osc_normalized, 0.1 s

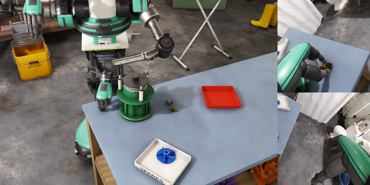R 362 -282 1239, 0 0 -100, 100 0 0, 96, tips 15 -12 123, 21 106 124, 4 106 125, -13 107 122, -28 104 102. L 467 -42 835, 0 -1 -100, -97 26 0, 7, tips 15 -31 125, 16 -62 126, 6 -44 67, -10 -41 60, -21 -40 54. Base. Camera 1574 -8 1782, -78 11 -61, 13 99 1

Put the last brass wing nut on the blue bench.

[0.000, 0.000, 0.000, 0.000, 0.000, 0.000, -1.00, 0.000, 0.000, 0.000, 0.000, 0.000, 0.000, 0.000, 0.000, 0.000, 0.000, 0.000, 0.000, 0.000, 0.000, 0.000, 0.000, 0.000, 0.000, 0.000, 0.000, 0.000, 0.76, 0.000, 0.013, 0.000, 0.000, -0.014, 0.000, 0.000, 0.000, 0.007, 0.001, 0.001, 0.007, -0.001, 0.000, 0.006, 0.000, 0.000, 0.000]
